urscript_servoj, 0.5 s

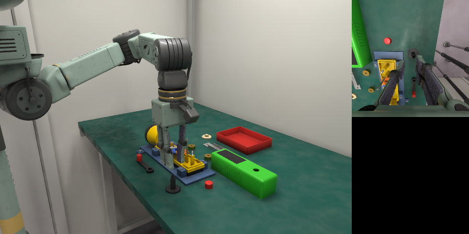R joints 1 107 82 120 71 88 -15, 406 -365 84, 1 0 -100, -96 29 -1, 26. Torso joints 600. Base. Camera -29 -739 376, 73 61 -31, 64 -77 -2
servoj([0.0218, 1.8739, 1.4318, 2.0951, 1.2455, 1.5419, -0.2649])
rq_move(199)
set_torso([0.600])
set_base([0.000, 0.000, 0.0000])

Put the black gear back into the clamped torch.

servoj([0.0518, 1.8563, 1.4736, 2.1108, 1.2810, 1.5062, -0.3001])
set_base([0.000, 0.000, 0.0001])
